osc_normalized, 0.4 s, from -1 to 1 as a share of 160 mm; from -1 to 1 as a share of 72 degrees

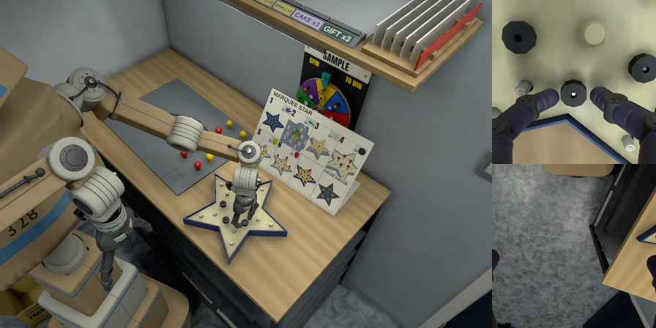R 347 -20 403, 0 0 -100, 0 100 0, 126, tips 0 -74 146, 0 74 147. L 455 356 52, 0 0 -100, 36 93 0, 27, tips 0 22 146, 0 -21 147. Base. Camera 718 -253 1158, -25 58 -77, 91 41 1

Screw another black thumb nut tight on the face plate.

[0.000, 0.000, 0.000, 0.000, 0.000, 0.000, -1.00, 0.000, 0.000, 0.000, 0.000, 0.000, 0.000, 0.004, -0.004, 0.016, 0.000, -0.004, 0.693, 0.56, 0.000, 0.000, 0.000, 0.000, -0.007, 0.001, 0.000, 0.000, 0.000]
